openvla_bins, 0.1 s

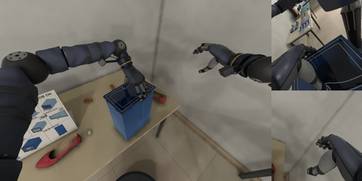R 300 -138 479, -17 10 98, -19 -98 6, 79, tips 15 0 124, 21 94 125, 4 94 126, -13 94 122, -28 95 107. L -11 15 510, 1 77 64, -71 -45 54, 96, tips 14 21 118, 22 -107 124, 4 -105 126, -12 -105 122, -27 -99 105. Base. Head 0 45. Camera 695, 0 -71 -71

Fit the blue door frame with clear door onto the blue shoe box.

128 128 128 128 128 128 209 128 128 128 128 128 128 128 128 128 128 128 128 128 128 128 128 127 129 128 118 118 255 128 128 128 128 128 128 128 128 128 128 128 128 128 128 128 128 128 128 128 128
